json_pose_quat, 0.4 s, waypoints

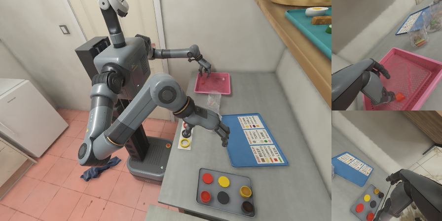R 500 -362 364, 1 1 -100, 100 8 1, 96, tips 17 -13 122, 29 106 123, 6 107 125, -18 107 121. L 454 443 95, 1 0 -100, -97 25 -1, 22, tips 17 -20 124, 26 -73 125, 6 -43 75, -13 -40 67. Base. Camera 503 -676 780, -27 67 -69, 96 25 -13
{"right": {"position": [0.500, -0.362, 0.364], "rotation": [0.002, 0.676, 0.736, 0.005], "gripper": 0.096, "thumb": [0.017, -0.013, 0.122], "index": [0.029, 0.106, 0.123], "middle": [0.006, 0.107, 0.125], "ring": [-0.018, 0.107, 0.121]}, "left": {"position": [0.454, 0.443, 0.095], "rotation": [0.002, -0.613, 0.790, -0.003], "gripper": 0.022, "thumb": [0.017, -0.020, 0.124], "index": [0.026, -0.073, 0.125], "middle": [0.006, -0.043, 0.075], "ring": [-0.013, -0.040, 0.067]}, "base": [0.000, 0.000, 0.000]}

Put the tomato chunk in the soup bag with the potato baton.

{"left": {"position": [0.447, 0.464, 0.088], "rotation": [0.001, -0.618, 0.786, -0.004], "thumb": [0.017, -0.019, 0.124], "ring": [-0.013, -0.041, 0.066]}}
